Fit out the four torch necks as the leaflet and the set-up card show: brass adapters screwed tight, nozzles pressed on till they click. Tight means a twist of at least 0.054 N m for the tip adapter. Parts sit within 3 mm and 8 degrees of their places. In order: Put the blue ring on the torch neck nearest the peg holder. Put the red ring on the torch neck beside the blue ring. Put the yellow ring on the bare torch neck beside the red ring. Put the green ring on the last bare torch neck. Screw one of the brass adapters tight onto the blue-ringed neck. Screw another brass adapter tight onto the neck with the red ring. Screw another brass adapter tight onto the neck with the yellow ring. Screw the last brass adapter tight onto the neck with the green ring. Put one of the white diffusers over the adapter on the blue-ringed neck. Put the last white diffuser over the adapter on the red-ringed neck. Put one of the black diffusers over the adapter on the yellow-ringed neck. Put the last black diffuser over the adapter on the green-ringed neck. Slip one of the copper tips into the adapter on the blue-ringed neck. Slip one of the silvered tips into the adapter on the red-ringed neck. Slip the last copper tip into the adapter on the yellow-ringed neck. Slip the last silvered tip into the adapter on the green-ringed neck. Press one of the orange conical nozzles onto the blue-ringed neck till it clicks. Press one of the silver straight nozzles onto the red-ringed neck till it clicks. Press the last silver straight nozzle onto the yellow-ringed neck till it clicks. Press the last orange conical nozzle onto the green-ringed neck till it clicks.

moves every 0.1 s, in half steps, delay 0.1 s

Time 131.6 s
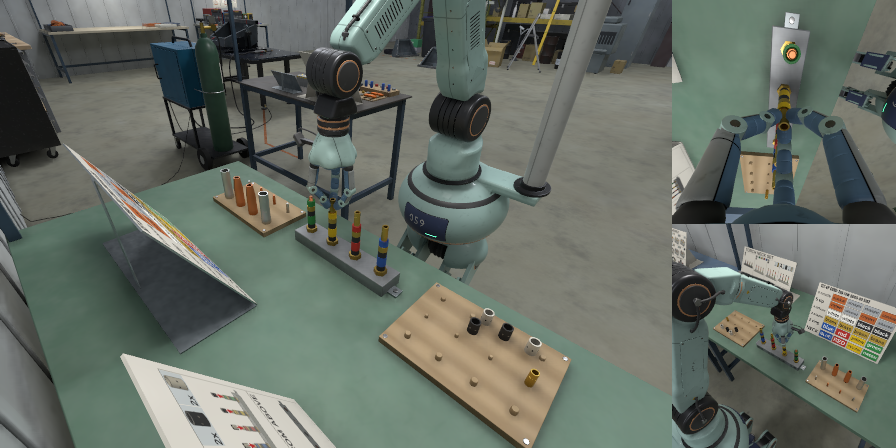C534 R499589406500600500596500529007t500489646i510505647m490507646e554476451

R500498500500606500500t500515491i479490486m517488487
R500498500500606500500t500516490i477489484m519486485
R500498500500606500500t500517490m520486485
R499498498498604501500
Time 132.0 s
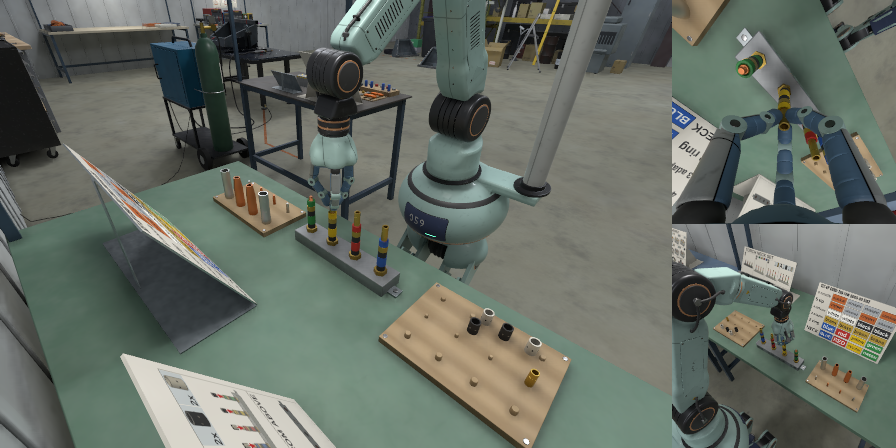C534 R499589406500600500587500451006t500489646i510505646m490507646e554476451

R499498498498604501500i477489484
R497498500499606498500
R497498500499606498500
R497498500500606500500
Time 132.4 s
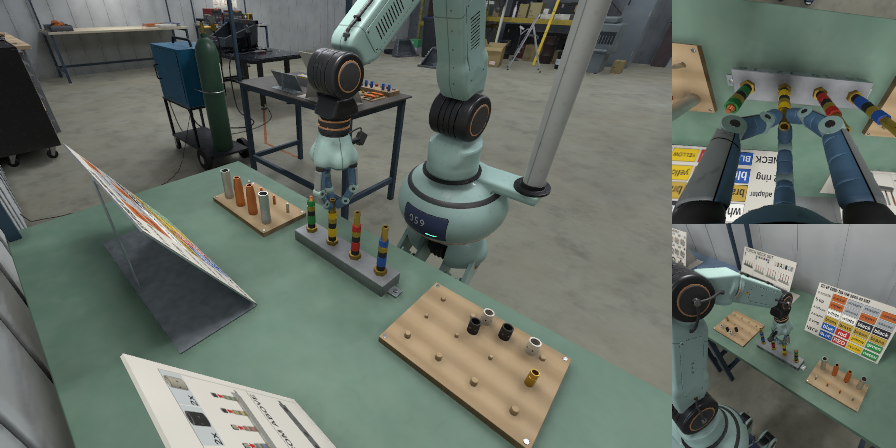C534 R499589406500600500526500403006t500489646i510505646m491507646e554476451

R497498500498604501500m518485486
R497498500498606501500
R497498500500598500500
R497498500499574498500
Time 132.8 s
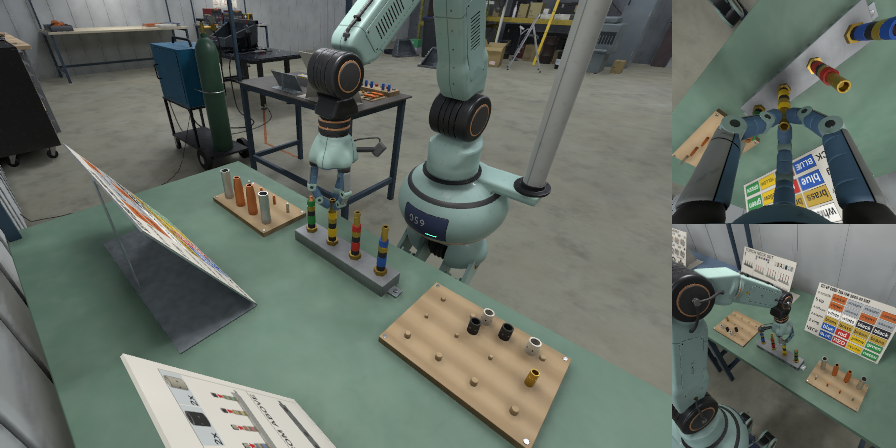C534 R500589406500600500449500414006t500489646i510505646m490507646e554476451

R498498501498552501500
R498498501500542500500
R498498501500542500500i476490484
R498498501500542500500
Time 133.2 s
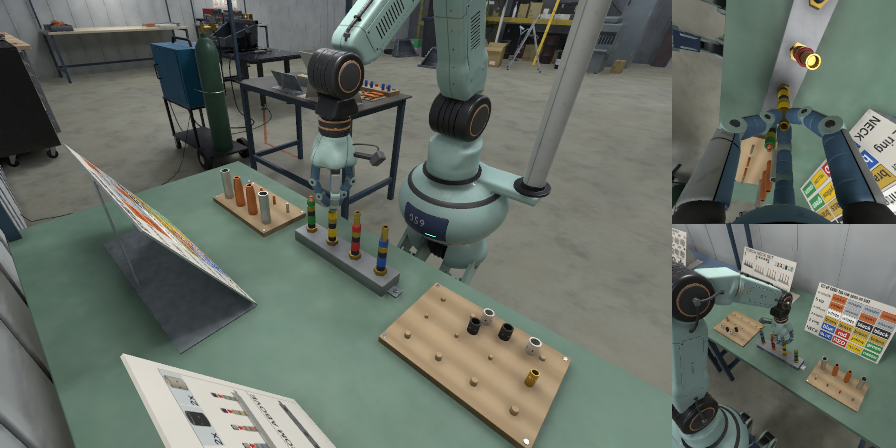C534 R500589405500600500416500446006t500489646i510505646m490506646e554476451

R498498501500542500500
R498498501500540500500
R498498501498540501500
R498498501498540501500i475492484m518485486
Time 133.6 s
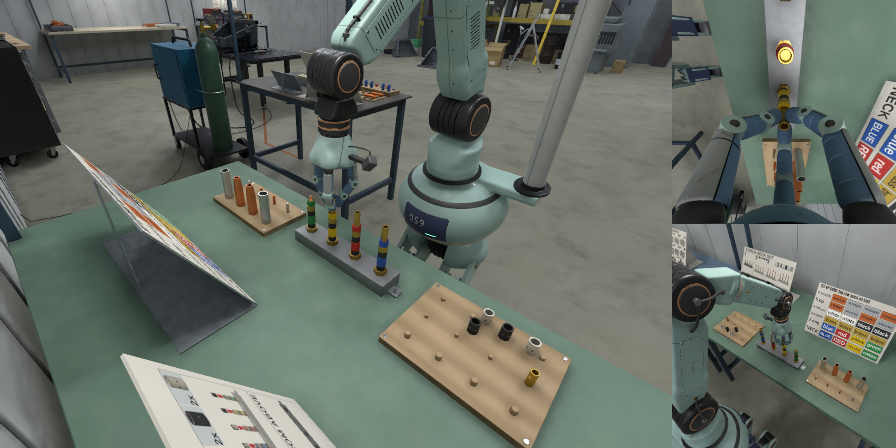C534 R500589405500600500403500476006t500489646i510504646m491506646e554476451

R497498500500542500500
R497498500500542500500
R497498500500538500500t501517490i474494484m517484486
R497498500500526500500
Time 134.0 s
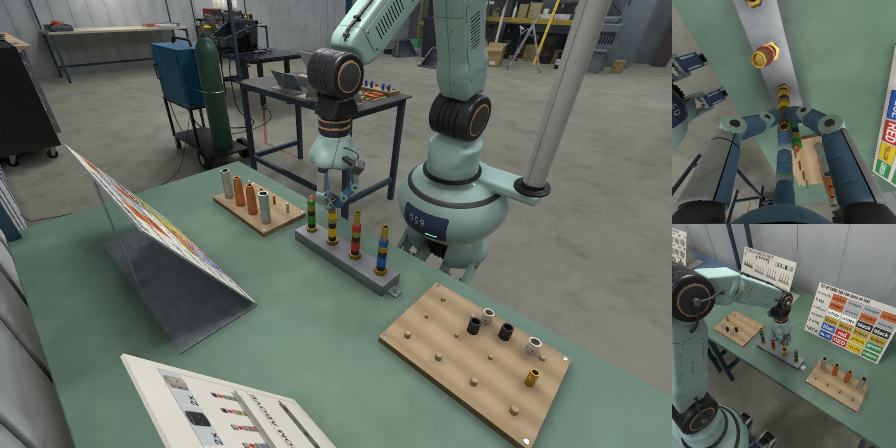C534 R500589405500600500400500507006t500489646i511502646m491507646e554476451

R498498501500516500500t501517490i473496484
R498498501500514500500
R497498500500514500500
R500500500500494500500t501517490i473497484m516482486
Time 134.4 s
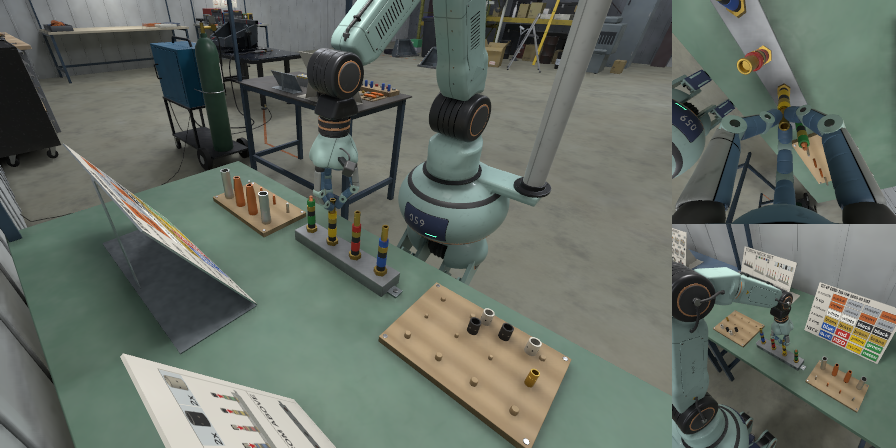C534 R500589405500600500403500523006t500489646i511502646m491507646e554476451

hold
hold
hold
Rt501517490i472498484m516481485
Rt501509495i484497492m510491493
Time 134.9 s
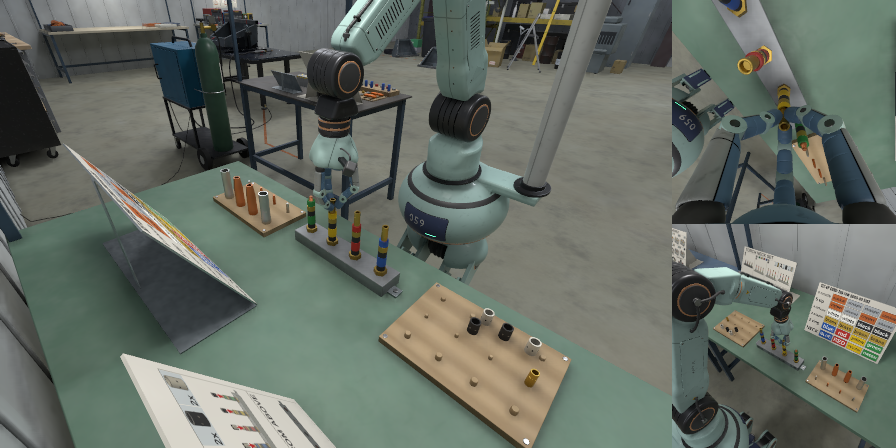C534 R500589405500600500402500520007t500489646i511503646m490507646e554476451

Rt500501500i498500500m501499500
Rt500498500i502501500m499501500
Rt500496500i503502500m497502500
Rt500494499i505505499m495502499
Rt500493500i505506500m493502500
Rt500496500i503505500m496501500
Rm498500501
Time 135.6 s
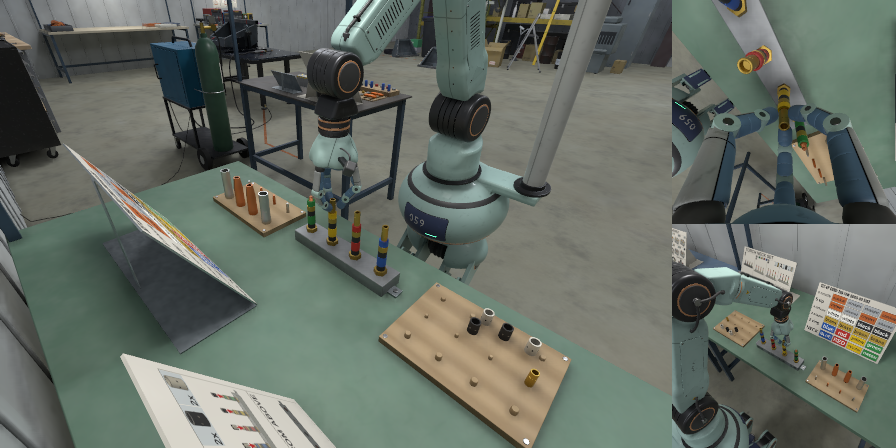C534 R500589405500600500402500520018t500483646i516507646m486509646e554476451

hold
hold
R500478500
R502456499
R512448489500496500500
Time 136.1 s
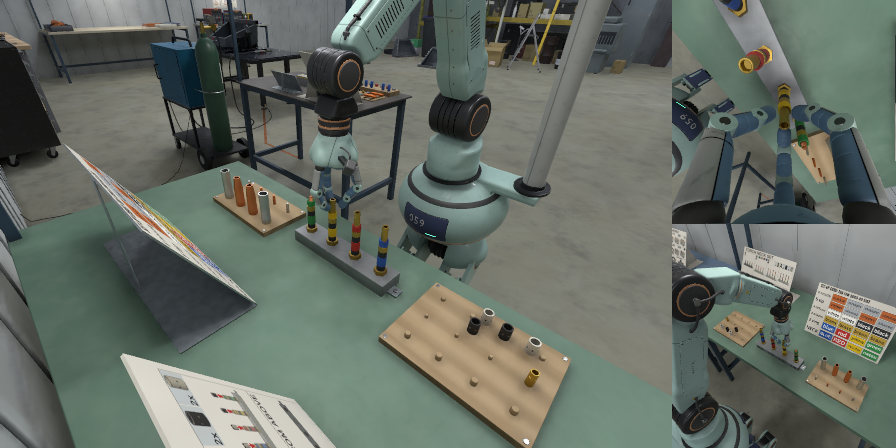C534 R500587405500600500402500520022t500481646i517509646m484510647e554476452

R523452474500490500500t500500501
R543466450500482500500
R562482432500478500500
R572496425500476500500
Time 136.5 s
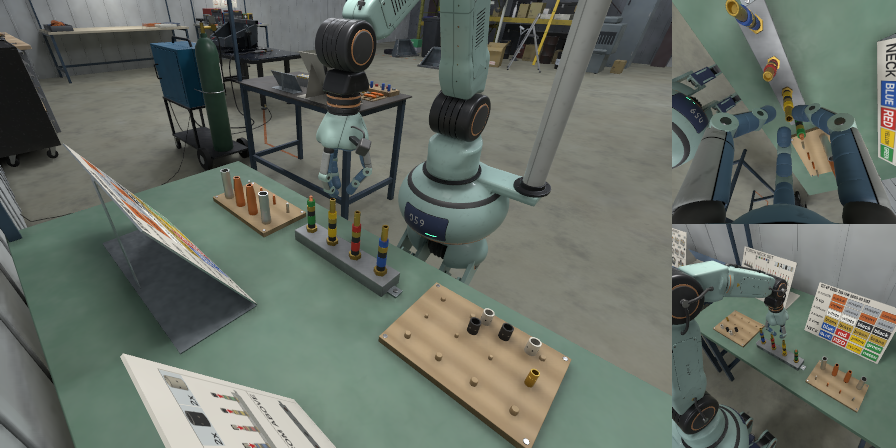C534 R505577400500600500401500513022t500481647i517509646m484510647e559474454

R572504425499476498500
R571508424499476498500
R569512425499476498500
R571516424499474498500
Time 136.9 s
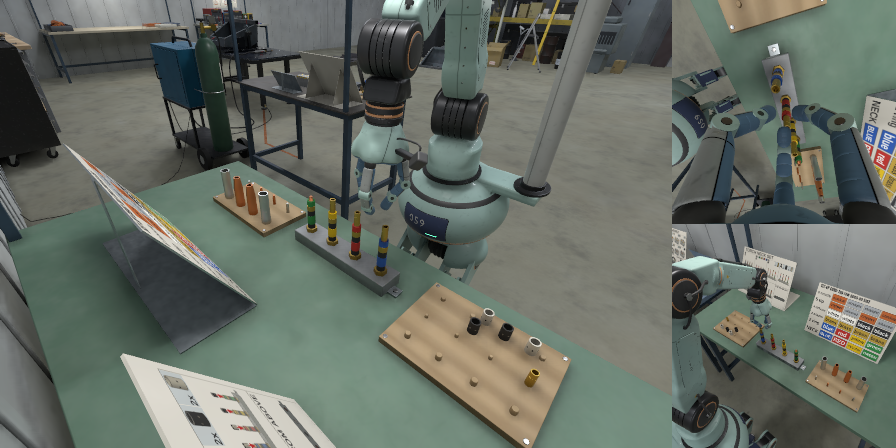C534 R521577383499600500400499494022t500481647i517509646m484510647e561475449

R571518424499476498500
R571520424499476498500
R571522424499476498500
R569524425499476498500
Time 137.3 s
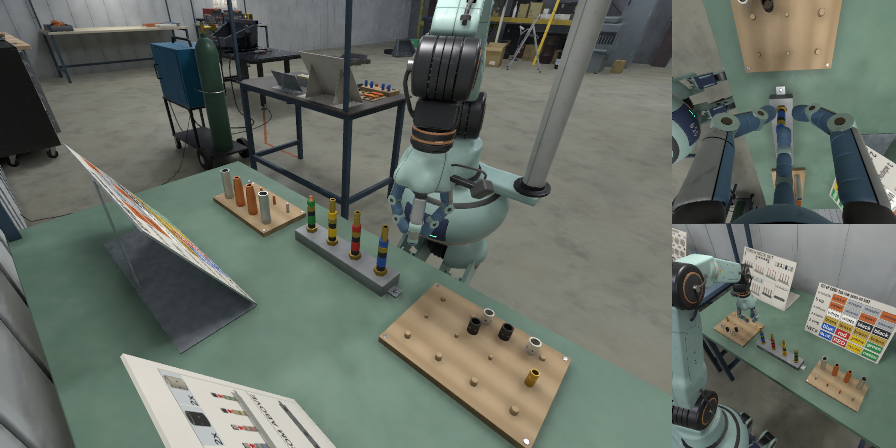C534 R536581366500600501403500476022t500481647i517509646m484510647e561478439

R572526425499476498500
R570528426497476500500
R569530427497476500500
R569532427499474498500
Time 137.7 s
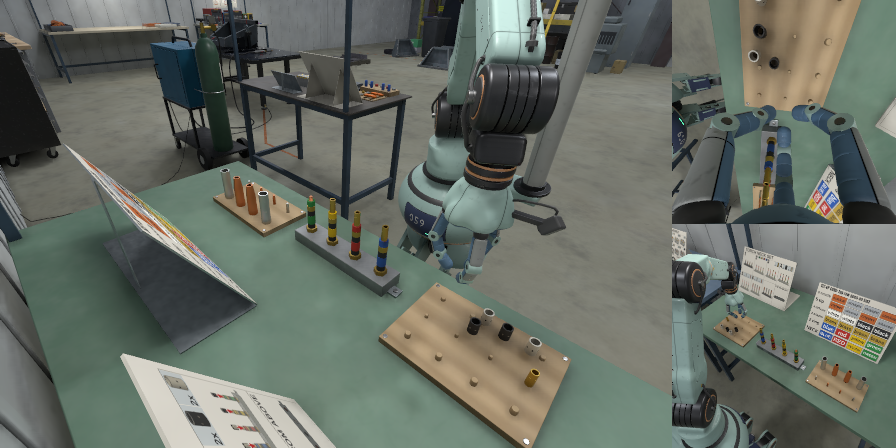C534 R552586350500600501409500459022t500481647i517509646m484510647e564485426

R566536427499474498500
R566542427499476498500
R563546434498476501500
R551550447498478501500
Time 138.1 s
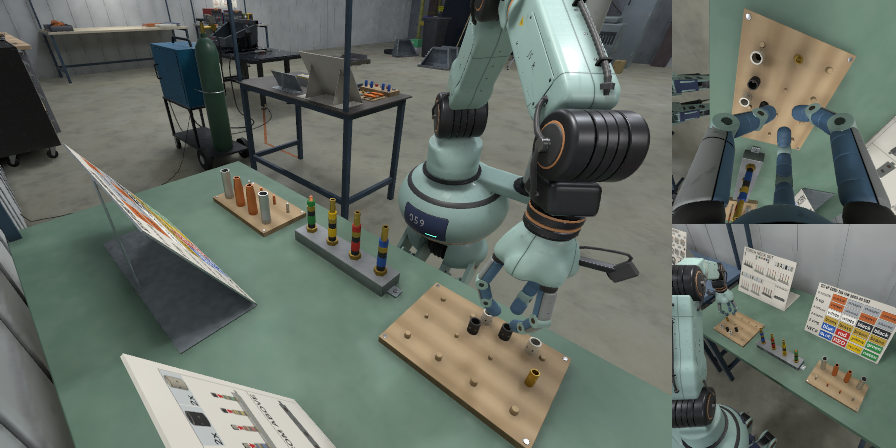C534 R567594334500600501419501442022t500481647i517509646m484510647e569495412

R537554459499482498500
R518544477499490498500
R505530494497496500500
R500516500
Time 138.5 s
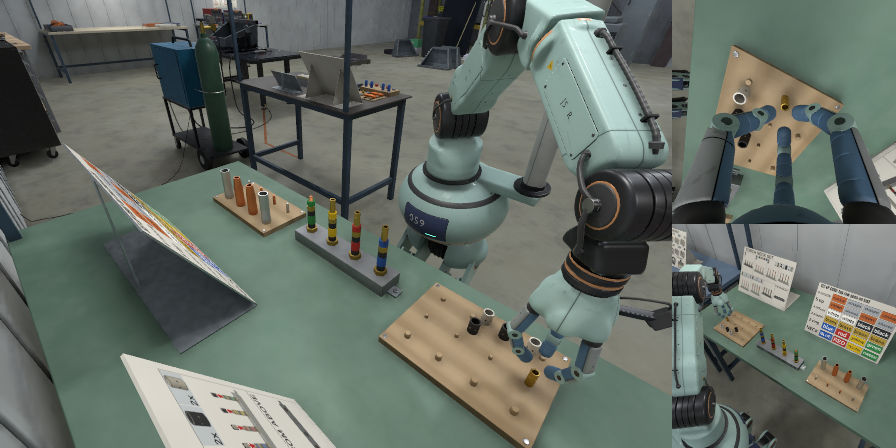C534 R575605325500600501427501432022t500481647i517509646m484510647e573505402

hold
hold
hold
hold
R500512500
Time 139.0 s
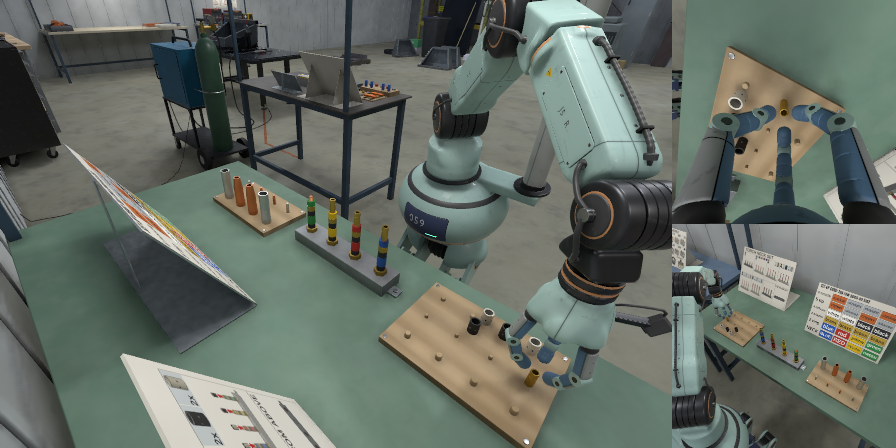C534 R575607325500600500427500431022t500481647i517509646m484510647e573505402

R500524500
R498530501
R498528501t500506500i496498500m504497500
R500518500
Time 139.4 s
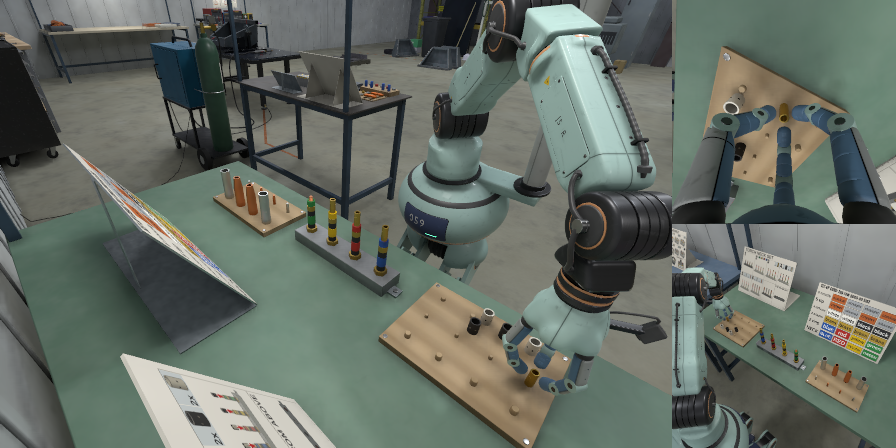C534 R575611325500600500427500432022t500481647i517509646m484510647e573507401

Rt500506500i496498500m504497500
Rt500506500i496498500m505497500
R500500500t500506500i496498500m505498500
Rt500502500i496498500m505498500
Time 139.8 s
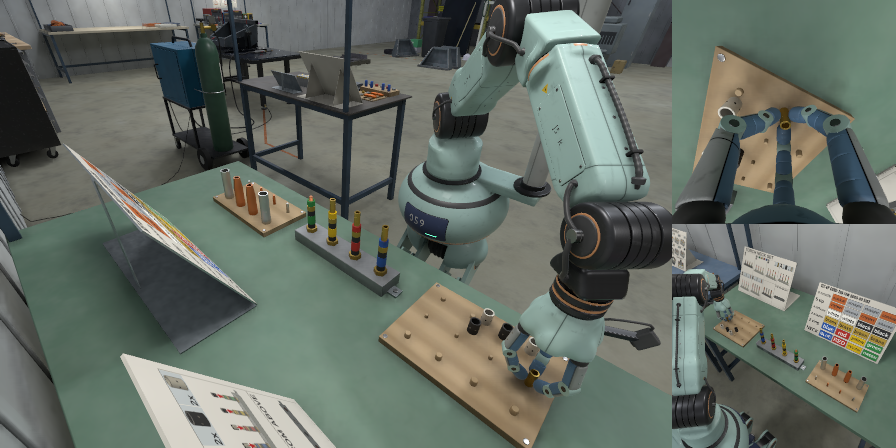C534 R575614325500600500427500432011t500488647i513507647m488507647e573508400

Rt500504497i496498497m504498497
R500498500t500508495i491495494m509495494
R500478500t500512493i486492491m513492491
R498454501500498500500
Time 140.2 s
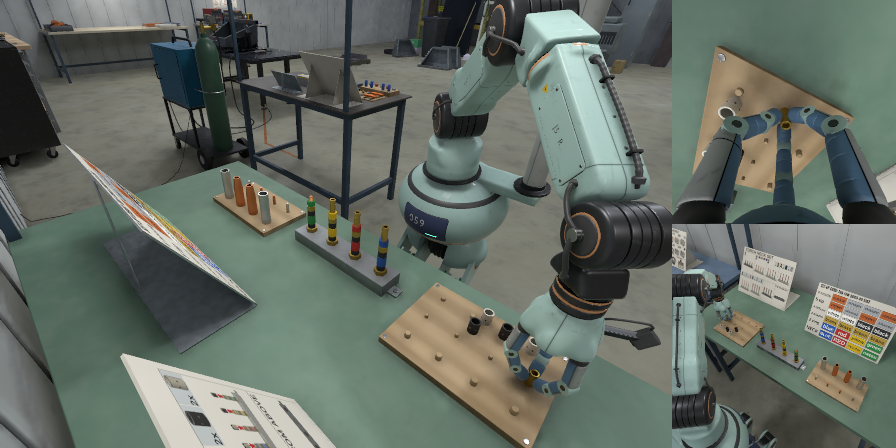C534 R575613325500600500427500431008t500489647i512507646m490506647e573508400

R493432507500492500500
R482422520500488500500m513493492
R463424538500482500500t500510495
R445434558502478499500
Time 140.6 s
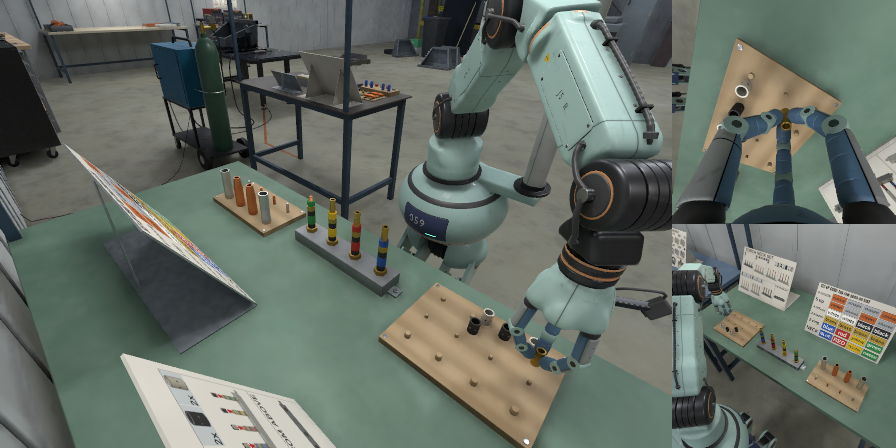C534 R573600327500600499431499428007t500490646i512507646m490505646e572501406

R435446567503476500500
R430454574501474502500
R428464575501476502500
R426468576503476500500
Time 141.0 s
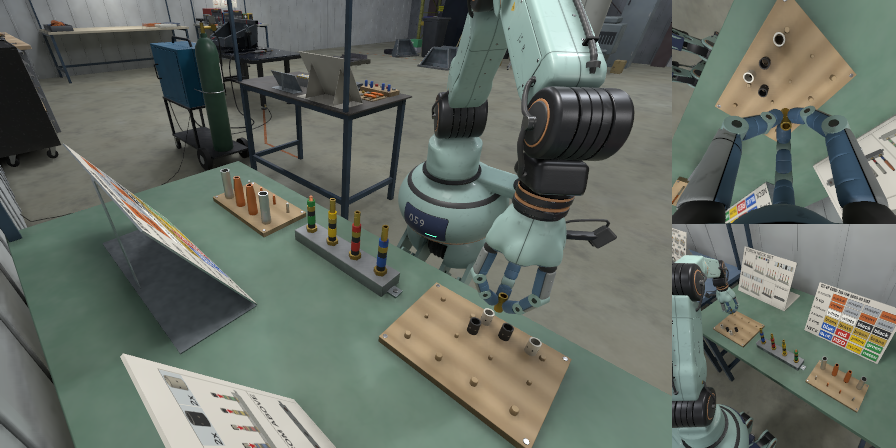C534 R560587341500600499445499416007t500490646i512507646m490505646e567489420

R426472576503476500500
R426474579501476502500
R426478579501474502500
R423480578503474500500
